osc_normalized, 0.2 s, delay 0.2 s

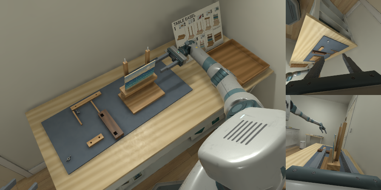R 585 -484 182, 25 97 -2, 97 -25 6, 61. L 596 356 236, 38 -68 -62, 87 50 -1, 77. Base. Camera 144 192 1061, 36 -44 -82, -78 -63 -1

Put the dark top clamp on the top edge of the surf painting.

[-0.212, 0.124, -0.001, -0.244, -0.133, 0.057, -0.17, -0.004, -0.004, 0.004, 0.000, 0.000, 0.000, -0.20, 0.000, 0.000, 0.000]
